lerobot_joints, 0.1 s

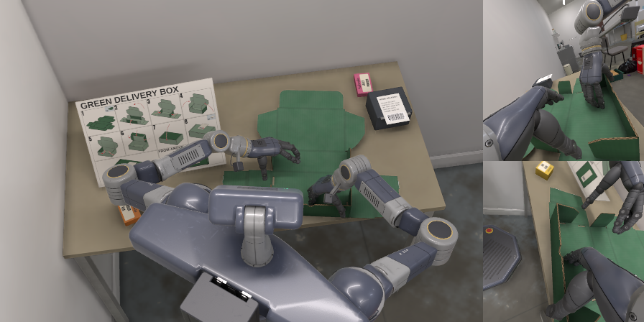R joints 16 75 -97 76 91 -63 -25, 445 13 835, -12 -28 -95, 9 95 -29, 96, tips 16 -8 123, 21 106 124, 4 106 125, -12 107 121, -28 103 103. L joints 80 66 -103 98 114 -36 -42, 469 189 893, 9 -44 -89, -74 57 -35, 96, tips 15 12 123, 21 -101 126, 4 -106 125, -13 -107 122, -27 -101 104. Torso joints 567. Base. Camera -422 -305 2539, 44 31 -84, 52 -85 -5
{"right_j1.pos": 16.1, "right_j2.pos": 75.3, "right_j3.pos": -97.5, "right_j4.pos": 75.8, "right_j5.pos": 90.7, "right_j6.pos": -62.7, "right_j7.pos": -24.7, "right_grip.pos": 100, "right_thumb_x.pos": 15.6, "right_thumb_y.pos": -8.0, "right_thumb_z.pos": 122.6, "right_index_x.pos": 20.9, "right_index_y.pos": 105.5, "right_index_z.pos": 124.3, "right_middle_x.pos": 4.0, "right_middle_y.pos": 105.6, "right_middle_z.pos": 125.3, "right_ring_x.pos": -12.3, "right_ring_y.pos": 106.9, "right_ring_z.pos": 121.4, "right_little_x.pos": -27.9, "right_little_y.pos": 103.2, "right_little_z.pos": 102.9, "left_j1.pos": 79.9, "left_j2.pos": 66.5, "left_j3.pos": -103.4, "left_j4.pos": 97.6, "left_j5.pos": 114.2, "left_j6.pos": -35.7, "left_j7.pos": -41.6, "left_grip.pos": 100, "left_thumb_x.pos": 15.2, "left_thumb_y.pos": 12.3, "left_thumb_z.pos": 123.0, "left_index_x.pos": 21.0, "left_index_y.pos": -101.3, "left_index_z.pos": 125.6, "left_middle_x.pos": 3.6, "left_middle_y.pos": -106.3, "left_middle_z.pos": 125.5, "left_ring_x.pos": -12.6, "left_ring_y.pos": -106.7, "left_ring_z.pos": 121.9, "left_little_x.pos": -27.5, "left_little_y.pos": -101.0, "left_little_z.pos": 104.0, "t1.pos": 567.3, "forward.pos": 0.0, "left.pos": 0.0, "turn_left.pos": 0.0}

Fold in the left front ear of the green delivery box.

{"right_j1.pos": 14.2, "right_j2.pos": 75.1, "right_j3.pos": -98.4, "right_j4.pos": 73.5, "right_j5.pos": 90.7, "right_j6.pos": -63.8, "right_j7.pos": -24.3, "right_grip.pos": 100, "right_thumb_x.pos": 14.1, "right_thumb_y.pos": -8.2, "right_thumb_z.pos": 122.6, "right_index_x.pos": 20.8, "right_index_y.pos": 105.5, "right_index_z.pos": 124.3, "right_middle_x.pos": 0.0, "right_middle_y.pos": 126.6, "right_middle_z.pos": 120.3, "right_ring_x.pos": -12.8, "right_ring_y.pos": 107.5, "right_ring_z.pos": 121.3, "right_little_x.pos": -28.4, "right_little_y.pos": 105.1, "right_little_z.pos": 101.1, "left_j1.pos": 71.7, "left_j2.pos": 64.1, "left_j3.pos": -97.1, "left_j4.pos": 80.8, "left_j5.pos": 123.2, "left_j6.pos": -44.2, "left_j7.pos": -45.7, "left_grip.pos": 100, "left_thumb_x.pos": 15.3, "left_thumb_y.pos": 12.4, "left_thumb_z.pos": 123.2, "left_index_x.pos": 21.9, "left_index_y.pos": -105.8, "left_index_z.pos": 124.3, "left_middle_x.pos": 3.5, "left_middle_y.pos": -106.5, "left_middle_z.pos": 125.5, "left_ring_x.pos": -12.5, "left_ring_y.pos": -106.5, "left_ring_z.pos": 122.0, "left_little_x.pos": -28.5, "left_little_y.pos": -104.5, "left_little_z.pos": 102.0, "t1.pos": 566.2, "forward.pos": 0.1, "left.pos": 0.0, "turn_left.pos": 0.0}
